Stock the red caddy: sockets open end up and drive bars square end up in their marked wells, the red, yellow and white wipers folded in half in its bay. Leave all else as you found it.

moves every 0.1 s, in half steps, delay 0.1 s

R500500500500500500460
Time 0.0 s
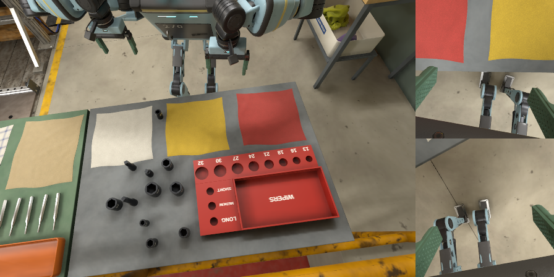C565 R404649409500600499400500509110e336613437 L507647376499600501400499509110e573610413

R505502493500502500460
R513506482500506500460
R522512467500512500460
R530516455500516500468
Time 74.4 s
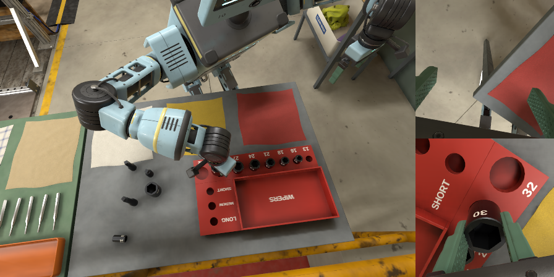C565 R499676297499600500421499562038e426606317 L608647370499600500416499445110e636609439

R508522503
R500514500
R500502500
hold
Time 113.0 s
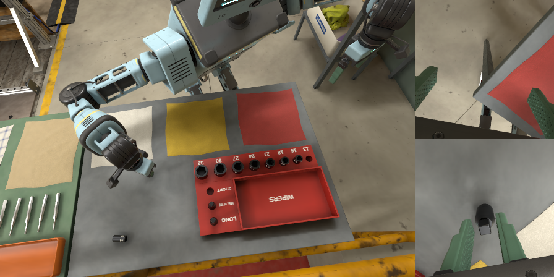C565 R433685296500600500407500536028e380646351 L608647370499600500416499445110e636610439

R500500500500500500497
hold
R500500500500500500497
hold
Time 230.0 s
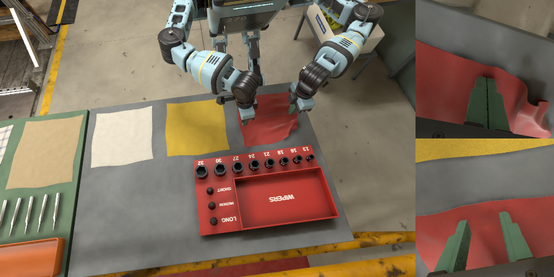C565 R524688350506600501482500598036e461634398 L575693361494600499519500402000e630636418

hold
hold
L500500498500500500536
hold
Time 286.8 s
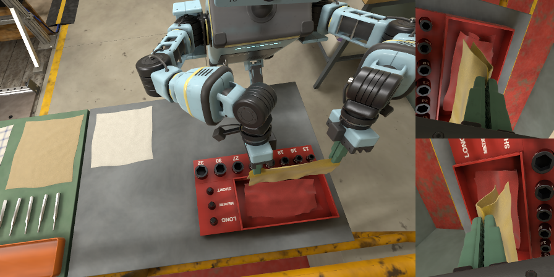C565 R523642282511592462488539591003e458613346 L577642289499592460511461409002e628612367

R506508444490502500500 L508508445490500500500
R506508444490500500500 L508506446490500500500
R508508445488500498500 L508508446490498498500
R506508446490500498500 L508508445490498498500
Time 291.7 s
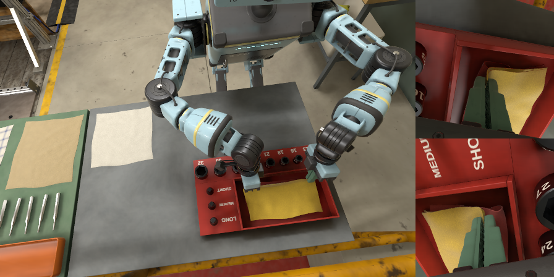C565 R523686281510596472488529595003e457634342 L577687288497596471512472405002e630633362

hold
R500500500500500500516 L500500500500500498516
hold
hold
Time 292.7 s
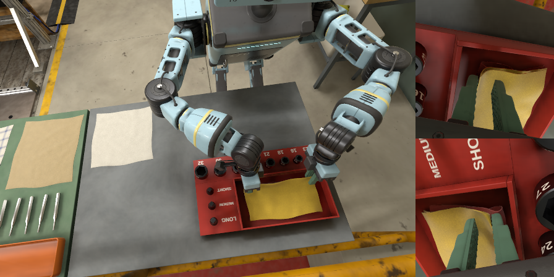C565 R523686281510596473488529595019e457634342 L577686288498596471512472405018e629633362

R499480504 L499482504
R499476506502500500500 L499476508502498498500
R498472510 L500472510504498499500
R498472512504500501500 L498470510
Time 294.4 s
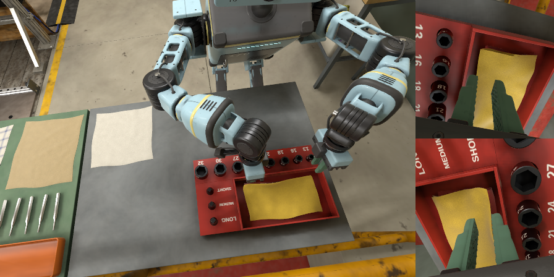C565 R522667286508598481488519597019e458625343 L576668293497598480513480403025e628624363

R495500548504500501500 L497500550504500501500
R495500562506500501500 L496500566506500501500
R494500576508500501500 L496500581508500501500
R495500586510498502500 L494500588510498502500
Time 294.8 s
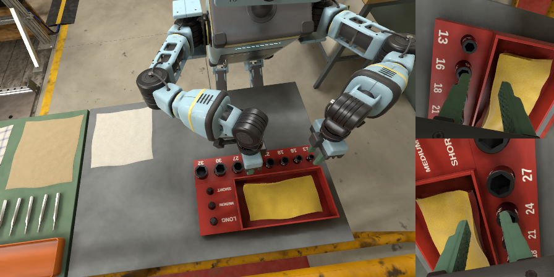C565 R522667296508598484488516598037e453625344 L576668304497598483513483402035e634623366

R494502590510498502500e467490512 L494502592510498502500
R492504592510498502500 L493504594510500502500
R494512592510498502500 L494514592510500502500
R494524590510498500500 L494524590510500502500e525504517
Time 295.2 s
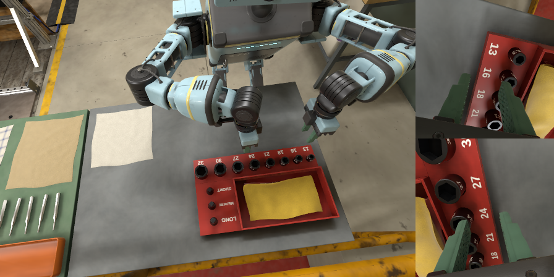C565 R520668316507599491486510598037e445624347 L574668324495599489514490401035e642623370

R493532584510500500500 L495532586510498502500e522508514
R494534578510500502500 L494534578510498502500e518510511
R496532566508498501500 L496532568510500502500
R497528552508498501500 L498528557
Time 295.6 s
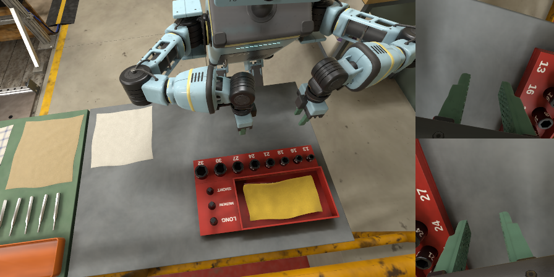C565 R519674335507600497485504599037e440626348 L573674343494600495515496401035e648625374

R497520538 L497520540504500501500
R497514526504500501500 L497514526504500501500
R500506514 L500506514
R501502504
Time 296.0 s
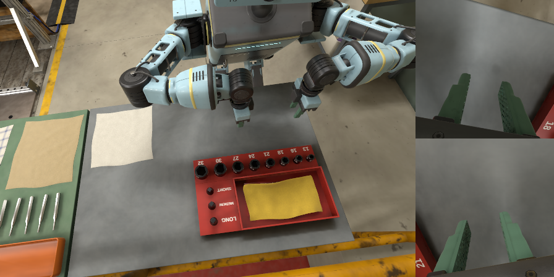C565 R519679344506600501485500599037e439629348 L573679353494600499515500401035e650627375

L500500500
hold
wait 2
B500499500
B500498500
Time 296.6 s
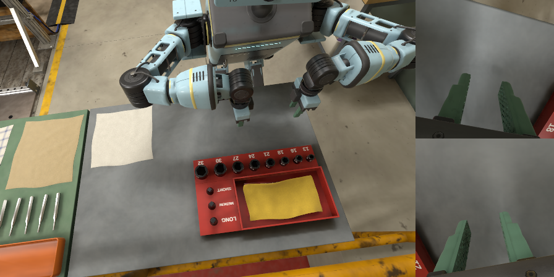C565 R519679344506600501485500599037e439629348 L573679354494600499514500401035e650627375

B500496500
B499493500
B499490500
B500488500
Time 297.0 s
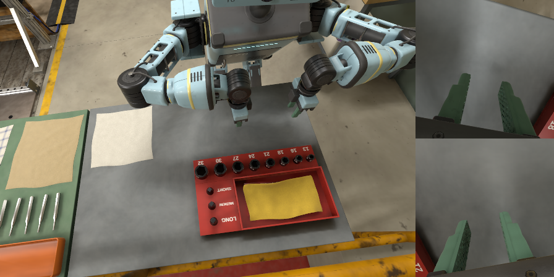C565 R517679344506600501485500599037e437629348 L570679353494600499514500401035e648627375

B500486500
B499484500
B499482500
B499480500
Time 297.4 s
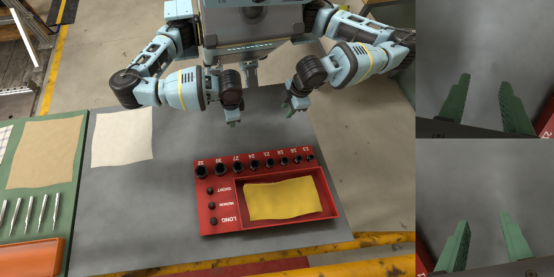C565 R510679344506600501485500599037e431629348 L564679353494600499514500401035e642627375

B499478500
B498477500
B498475500
B499473500
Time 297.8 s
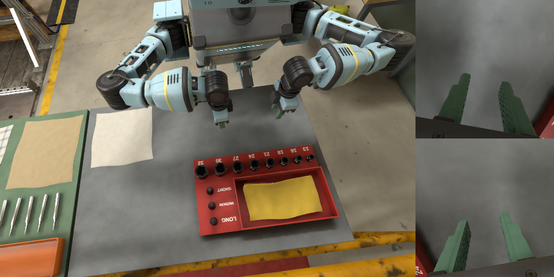C565 R500679343506600501485500599037e422629347 L554679352494600499514500401035e633627374

B499471500
B498469499
B498468499
B498467500
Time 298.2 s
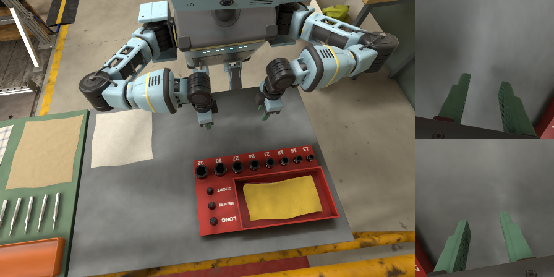C565 R487679342506600501485500599037e409629346 L540679351494600499514500401035e620627373

B498465500
B498464500
R498500500 B498463500
B498463500
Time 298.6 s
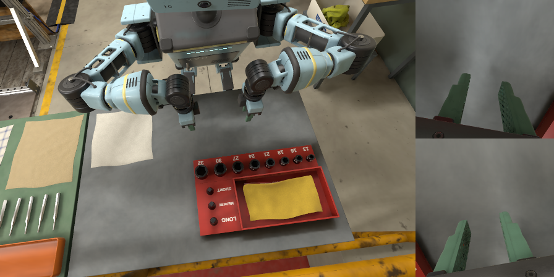C565 R471679341506600501485500599037e393629345 L525679350494600499514500401035e604627372

B498462500
B498462500
B498461500
B498461500
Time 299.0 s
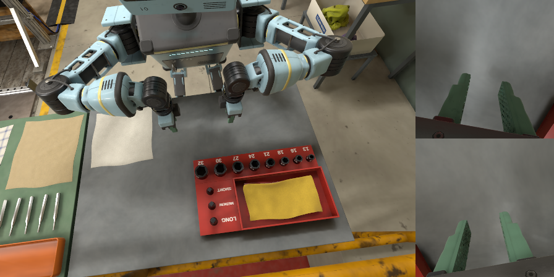C565 R454679340506600501485500599037e376629344 L508679349494600499514500401035e587627371

B498460500
B498460499
B498461499
B498462500
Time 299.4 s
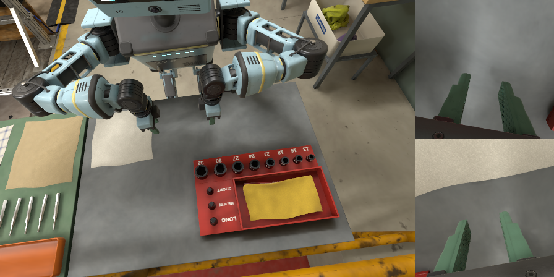C565 R436679339506600501485500599037e359629343 L490679348494600499514500401035e570627369

B498462500
B498462500
B498462500
B498463500
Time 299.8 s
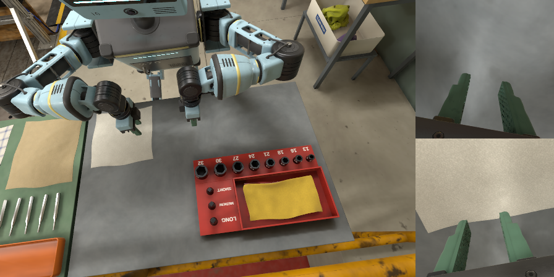C565 R417679337506600501485500599037e337629342 L471679347494600499514500401035e548627368

B498465500
B498466500
B498467500
B498468500
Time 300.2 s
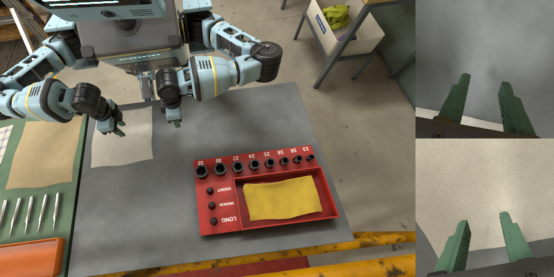C565 R403679337506600501485500599037e326629341 L457679346494600499514500401035e537627367

B499469500
B499471500
B498473500
B498474500
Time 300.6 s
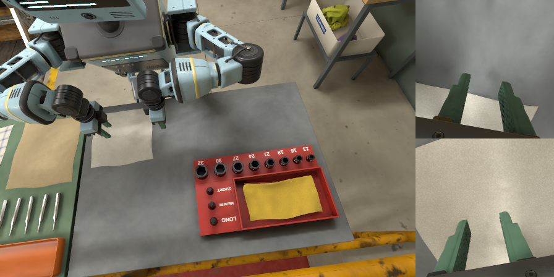C565 R390679336506600501485500599037e312629340 L444679345494600499514500401035e523627366

B499476499
B499478499
B499480500
B499482501
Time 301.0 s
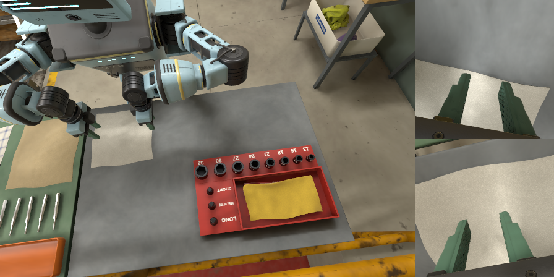C565 R379679335506600501485500599037e301629340 L433679344494600499514500401035e512627365

B499485500
B499487500
B500489500
B500491500
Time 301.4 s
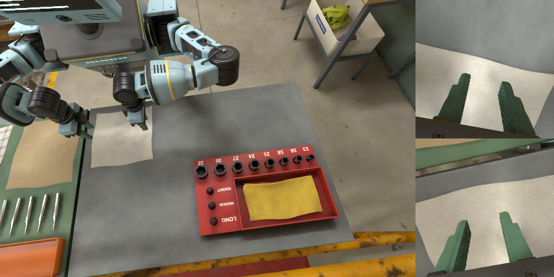C565 R373679335506600501485500599037e294629339 L427679344494600499514500401035e505627365

B499493500
B499495500
hold
hold
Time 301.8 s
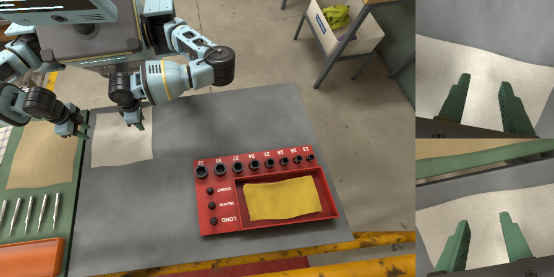C565 R370679335506600501485500599037e291629339 L424679344494600499514500401035e502627365

hold
hold
hold
R500506500 L500516500
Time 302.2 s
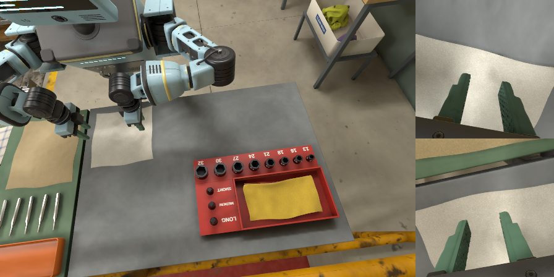C565 R370679335506600501485500599037e291629339 L424679344494600499514500401035e502627365

R502514498 L500532498
R503518496 L502540498
R503518496 L500542498
R502518498498500500500 L500534500500498500500
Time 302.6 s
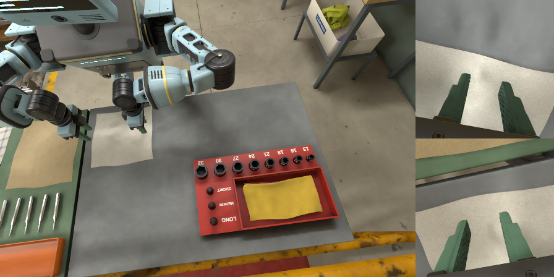C565 R370682334506600501485500599037e291630339 L424686343494600499514500401035e502630365

R500518500 L500524500
R500514500 L500518500
R500510498 L500518500
R500508498 L500516500
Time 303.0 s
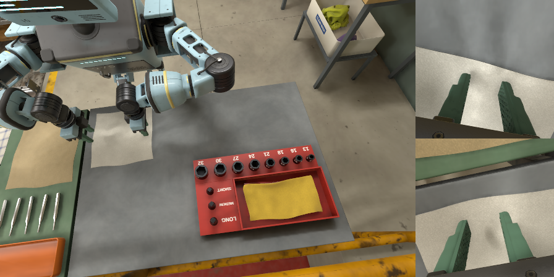C565 R371685334506600500485500599037e291632338 L424691343494600499515500401035e502634364

R500506500 L500516500
R500506500 L500516500
R500506500 L500516500
hold
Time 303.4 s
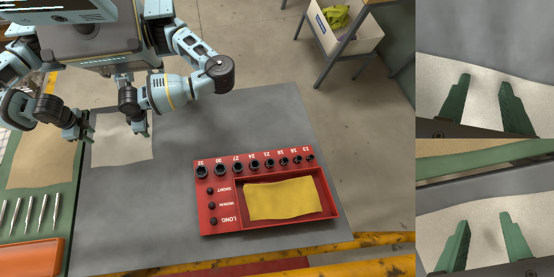C565 R371687334506600500485501599037e291633338 L424694343494600499515500401035e502636364

hold
hold
L500512500500500500490
L500512500500500500490
L501512496498500500490
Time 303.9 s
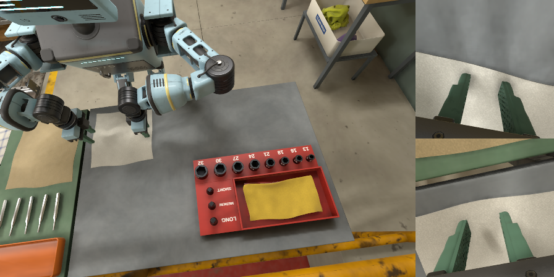C565 R371687334506600500485501599037e291633338 L424694344494600500515501401032e502636364

L501512496498500500490
L503512496500500500490
L502512498500500500490
L502512498500500500492
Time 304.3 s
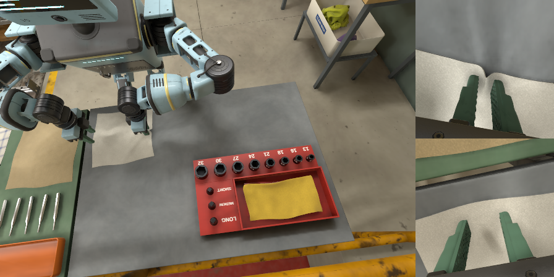C565 R371687334506600500485501599037e291633338 L424694344494600500515501401017e502636364

L502512498500500500494
L502512498500500500495
hold
hold
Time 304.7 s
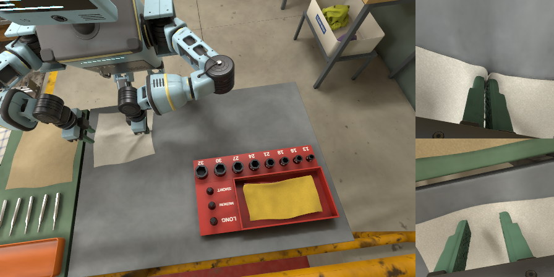C565 R371687334506600500485501599037e291633338 L424694343494600499515500401004e502636364

R506510501 L502506500
R511522504 L502500500
R509524504 L502494500e502486502
R506518501 L500490500e502484502
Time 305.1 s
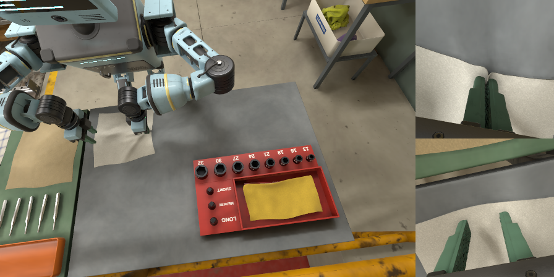C565 R372689334506600501485500599037e292635338 L424694343494600500515501401003e502636364

R502516500 L500490500e498496500
R500518500
R500516500 L500498500
R500514500500502500500 L500496500
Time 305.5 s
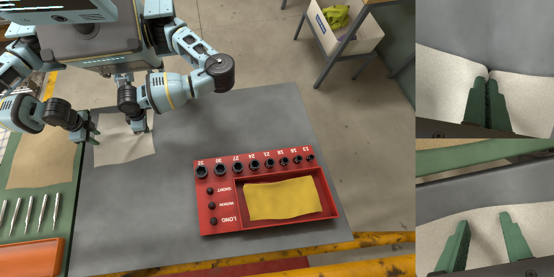C565 R373693335506600501485500599037e293637337 L424693343494600500515501401003e502634364

hold
R500512500 L500500498
hold
hold
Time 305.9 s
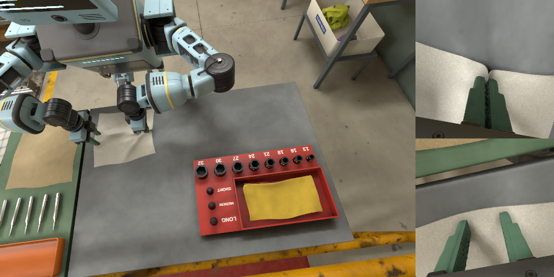C565 R373694335506600500486501599036e293637337 L424692343494600500515500401003e502634364

R500512500502500500490
R500512500500500500490
R500512500500500500490
R500512502502500500490
